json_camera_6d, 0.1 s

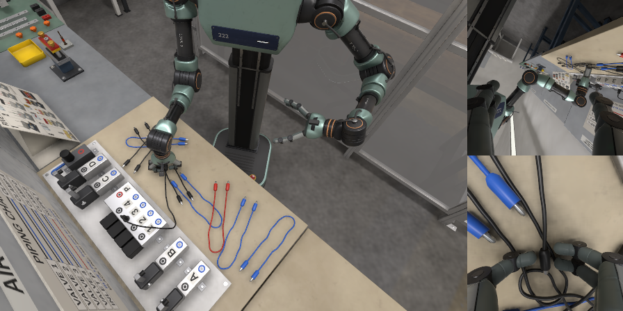R -286 57 1072, -14 45 88, -98 3 -18, 22, tips 0 -20 129, 12 19 130, -12 19 131. L 177 -122 909, -84 -20 50, -31 94 -14, 126, tips 0 75 145, 12 -74 147, -12 -74 147. Base. Camera 1780, 2 -51 -86
{"right": {"position": [-0.286, 0.057, 1.072], "rotation": [0.109, 0.891, -0.440, -0.984, 0.033, -0.175], "gripper": 0.022, "thumb": [0.000, -0.020, 0.129], "index": [0.012, 0.019, 0.130], "middle": [-0.012, 0.019, 0.131]}, "left": {"position": [0.177, -0.122, 0.909], "rotation": [0.440, 0.275, 0.855, -0.310, 0.940, -0.143], "gripper": 0.126, "thumb": [0.000, 0.075, 0.145], "index": [0.012, -0.074, 0.147], "middle": [-0.012, -0.074, 0.147]}, "base": [0.000, 0.000, 0.000]}

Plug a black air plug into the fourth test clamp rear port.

{"right": {"position": [-0.285, 0.059, 1.074], "rotation": [0.107, 0.892, -0.440, -0.984, 0.031, -0.177], "gripper": 0.013, "thumb": [0.000, -0.016, 0.129], "index": [0.012, 0.015, 0.130], "middle": [-0.012, 0.015, 0.131]}, "left": {"position": [0.177, -0.121, 0.909], "rotation": [0.440, 0.275, 0.855, -0.310, 0.940, -0.142], "gripper": 0.126, "thumb": [0.000, 0.075, 0.145], "index": [0.012, -0.074, 0.147], "middle": [-0.012, -0.074, 0.147]}, "base": [0.000, 0.000, 0.000]}
